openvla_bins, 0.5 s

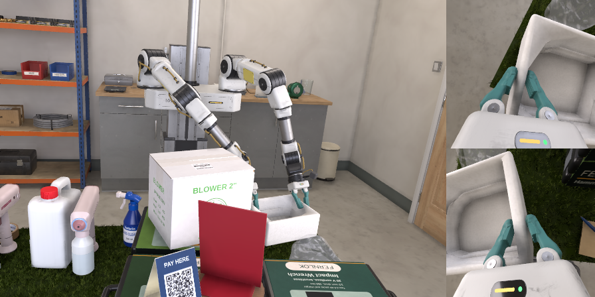R 108 221 1398, 23 91 -35, -90 6 -44, 17. L 312 220 1462, 19 95 -26, -90 7 -43, 11. Camera 705, 8 -95 -30

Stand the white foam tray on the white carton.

130 78 109 128 128 128 37 128 78 109 128 128 128 28
